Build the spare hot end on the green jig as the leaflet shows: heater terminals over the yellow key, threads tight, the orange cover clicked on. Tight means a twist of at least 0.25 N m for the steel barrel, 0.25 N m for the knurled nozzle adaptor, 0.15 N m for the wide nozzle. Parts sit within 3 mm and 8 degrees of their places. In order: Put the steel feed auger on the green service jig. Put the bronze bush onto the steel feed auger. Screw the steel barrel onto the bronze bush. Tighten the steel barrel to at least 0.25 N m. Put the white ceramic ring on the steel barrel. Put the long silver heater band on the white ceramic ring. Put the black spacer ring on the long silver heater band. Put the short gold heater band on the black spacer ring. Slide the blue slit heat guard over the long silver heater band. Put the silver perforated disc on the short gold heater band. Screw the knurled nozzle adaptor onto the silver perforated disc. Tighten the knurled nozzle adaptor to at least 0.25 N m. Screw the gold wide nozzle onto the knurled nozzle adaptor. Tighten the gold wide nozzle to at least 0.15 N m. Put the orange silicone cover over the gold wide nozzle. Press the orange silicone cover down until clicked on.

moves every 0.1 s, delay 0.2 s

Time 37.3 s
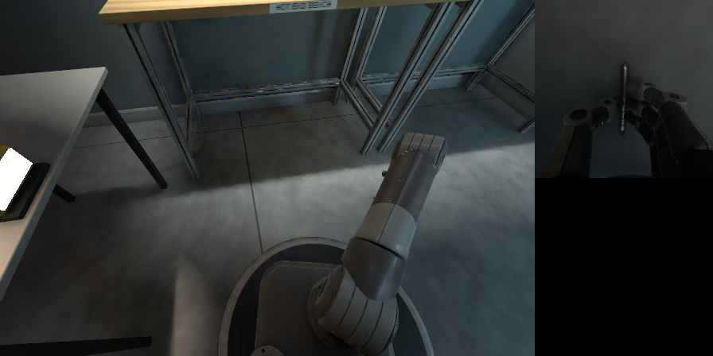C555 R654737382500600500572500570006t500485676i530514678m500514678r470514678e596602338 E504555

R504503496
R504503496
R504503496
R503504496
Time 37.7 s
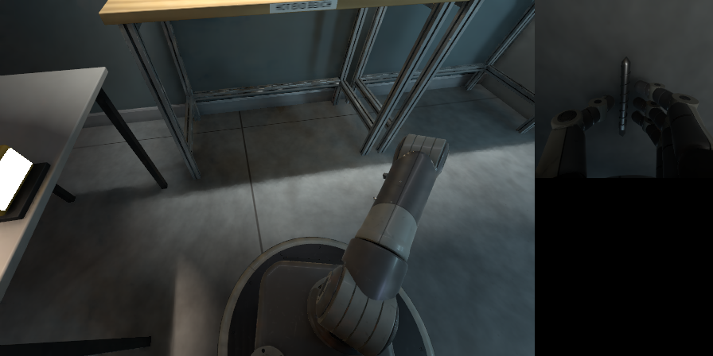C555 R656739381500600500571500570031t500472676i530526678m500526678r470526678e597604337 E504555

R503504497
R503505497500499500500
R502507498
R501509499
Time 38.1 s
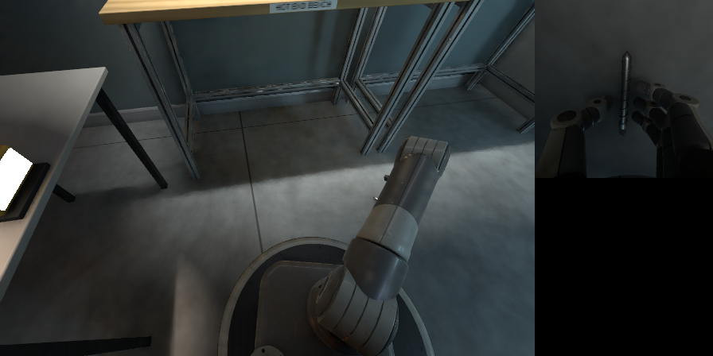C555 R657741379500600500571500570032t500472676i530526678m500526678r470526678e598605337 E504555

R500509499
R500509500
R500508500
R500507500
